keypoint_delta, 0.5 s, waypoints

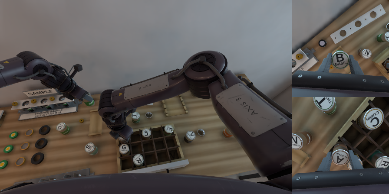R -110 655 227, 0 100 -1, 82 0 -57, 44. L -294 563 393, 18 95 25, 83 -1 -56, 45. Base. Head 0 55. Camera 748, 0 82 57, 100 0 0

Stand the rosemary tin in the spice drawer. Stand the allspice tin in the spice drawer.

R500518499490500508509501496 L500500500492500506509500495 B500500500 E500499
